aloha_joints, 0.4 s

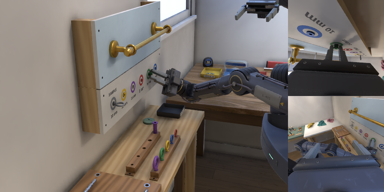R joints -21 -49 -14 113 23 73 127, 223 -210 458, 53 77 -35, 82 -58 -2, 110. L joints -53 102 -12 30 58 -93 -3, 603 -220 229, 79 36 50, 18 64 -75, 18. Torso joints 474. Camera 519 1079 638, 9 -93 -36, -100 -9 -3
[-0.925, 1.773, -0.208, 0.518, 1.015, -1.620, -0.053, 0.16, -0.360, -0.855, -0.252, 1.965, 0.398, 1.278, 2.223, 1.00, 0.474]

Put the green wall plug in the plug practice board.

[-0.953, 1.569, -0.181, 0.894, 0.982, -1.516, 0.081, 0.30, -0.360, -0.855, -0.253, 1.964, 0.398, 1.278, 2.222, 1.00, 0.474]
